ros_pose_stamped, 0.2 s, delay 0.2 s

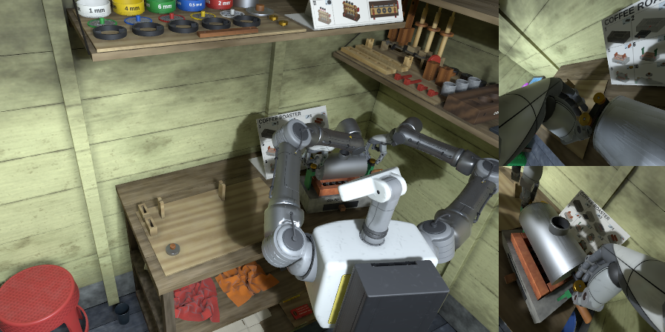R 717 -314 230, 0 0 -100, 81 59 0, 28, tips 15 28 134, 25 73 136, 7 73 136, -11 43 69. L 684 -34 228, 0 0 -100, -36 -93 0, 29, tips 15 -28 134, 26 -73 135, 7 -73 135, -11 -44 71. Base. Camera -679 480 1202, 81 -14 -58, -12 -99 7
right_pose: {position: {x: 0.7172, y: -0.3137, z: 0.2298}, orientation: {x: -0.453, y: -0.892, z: -0.001, w: 0.001}}
right_gripper: {position: 0.0284}
right_thumb: {thumb_x: 0.0149, thumb_y: 0.0282, thumb_z: 0.1338}
right_index: {index_x: 0.0254, index_y: 0.0725, index_z: 0.1356}
right_middle: {middle_x: 0.0070, middle_y: 0.0733, middle_z: 0.1356}
right_ring: {ring_x: -0.0108, ring_y: 0.0435, ring_z: 0.0694}
left_pose: {position: {x: 0.6839, y: -0.0342, z: 0.2279}, orientation: {x: 0.983, y: -0.184, z: 0.002, w: 0.001}}
left_gripper: {position: 0.0287}
left_thumb: {thumb_x: 0.0149, thumb_y: -0.0283, thumb_z: 0.1343}
left_index: {index_x: 0.0261, index_y: -0.0733, index_z: 0.1351}
left_middle: {middle_x: 0.0068, middle_y: -0.0731, middle_z: 0.1353}
left_ring: {ring_x: -0.0109, ring_y: -0.0435, ring_z: 0.0710}
base: {forward: 0.0000, left: 0.0000, turn_left: 0.000}

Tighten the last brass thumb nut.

right_pose: {position: {x: 0.7177, y: -0.3153, z: 0.2274}, orientation: {x: -0.453, y: -0.892, z: -0.001, w: 0.002}}
right_gripper: {position: 0.0281}
right_thumb: {thumb_x: 0.0148, thumb_y: 0.0284, thumb_z: 0.1338}
right_index: {index_x: 0.0255, index_y: 0.0711, index_z: 0.1356}
right_middle: {middle_x: 0.0070, middle_y: 0.0717, middle_z: 0.1356}
right_ring: {ring_x: -0.0108, ring_y: 0.0435, ring_z: 0.0708}
left_pose: {position: {x: 0.6850, y: -0.0346, z: 0.2269}, orientation: {x: 0.983, y: -0.184, z: 0.001, w: 0.001}}
left_gripper: {position: 0.0286}
left_thumb: {thumb_x: 0.0144, thumb_y: -0.0285, thumb_z: 0.1343}
left_index: {index_x: 0.0261, index_y: -0.0734, index_z: 0.1351}
left_middle: {middle_x: 0.0068, middle_y: -0.0721, middle_z: 0.1353}
left_ring: {ring_x: -0.0109, ring_y: -0.0435, ring_z: 0.0711}
base: {forward: 0.0000, left: -0.0001, turn_left: 0.000}
